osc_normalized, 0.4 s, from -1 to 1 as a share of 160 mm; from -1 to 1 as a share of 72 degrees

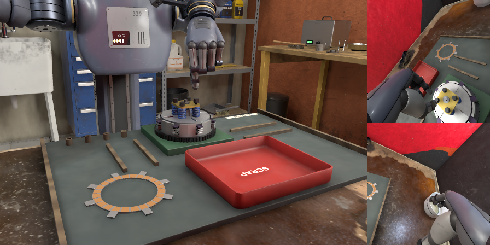R 460 -346 297, 0 0 -100, 92 -39 0, 96, tips 15 -12 123, 21 106 124, 4 106 125, -13 107 122, -28 104 102. L 459 56 143, 0 0 -100, -93 36 0, 5, tips 16 -32 124, 16 -61 125, 7 -42 70, -10 -40 62, -21 -39 57. Camera 1060 -232 268, -87 38 -31, 40 92 2

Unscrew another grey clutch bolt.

[0.000, 0.000, 0.000, 0.000, 0.000, 0.000, -1.00, 0.000, 0.000, 0.000, 0.000, 0.000, 0.000, 0.000, 0.000, 0.000, 0.000, 0.000, 0.000, 0.000, 0.000, 0.000, -0.033, -0.035, -0.002, 0.001, -0.001, -0.436, 0.90, -0.007, 0.004, 0.000, 0.000, 0.000, 0.000, 0.000, 0.005, 0.007, 0.001, 0.003, 0.016, 0.001, 0.002, 0.008]
